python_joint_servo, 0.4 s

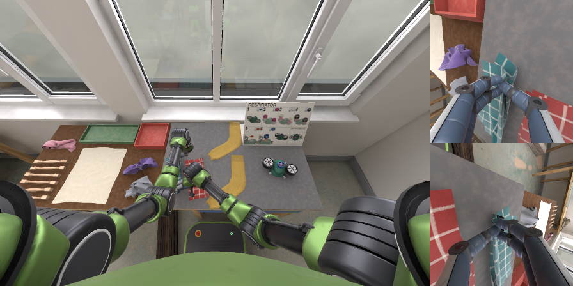R joints -48 8 79 3 -84 -55, 355 205 806, -14 69 -71, -18 69 70, 0, tips 0 -11 144, 12 0 145, -12 -2 145. L joints -5 17 71 8 -86 103, 560 236 808, -8 52 -85, 13 -84 -53, 0, tips 0 5 145, 12 -7 146, -12 -5 146. Torso joints 690. Base. Head 0 57. Camera 104 1 1682, 54 0 -84, 0 -100 0
right.servo_j([-0.835, 0.148, 1.383, 0.049, -1.461, -0.965])
right.gripper.move(0.000)
right.move_thumb(0.000, -0.011, 0.144)
right.move_index(0.012, 0.000, 0.145)
right.move_middle(-0.012, -0.002, 0.145)
left.servo_j([-0.088, 0.300, 1.238, 0.138, -1.499, 1.802])
left.gripper.move(0.000)
left.move_thumb(0.000, 0.005, 0.145)
left.move_index(0.012, -0.007, 0.146)
left.move_middle(-0.012, -0.005, 0.146)
torso.move(0.690)
base.move(0.000, 0.000, 0.000)
head.move(0.002, 0.999)

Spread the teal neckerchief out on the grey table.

right.servo_j([-0.910, 0.143, 1.491, 0.060, -1.455, -0.822])
right.move_thumb(0.000, 0.006, 0.135)
right.move_index(0.012, -0.012, 0.138)
right.move_middle(-0.012, -0.015, 0.137)
left.servo_j([0.109, 0.253, 1.459, 0.366, -1.687, 1.660])
left.move_thumb(0.000, -0.016, 0.133)
left.move_index(0.012, 0.009, 0.138)
left.move_middle(-0.012, 0.011, 0.138)
